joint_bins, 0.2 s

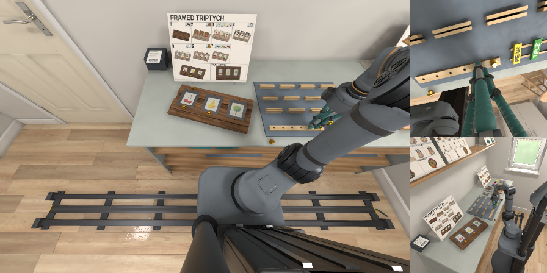R joints 57 -16 3 115 -20 73 -93, 351 -310 40, 0 0 -100, 52 -85 0, 13. Torso joints 549. Base. Camera 4 170 564, 46 1 -89, 3 -100 0

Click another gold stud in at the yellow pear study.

128 128 126 121 124 139 125 15 128 128 128 128
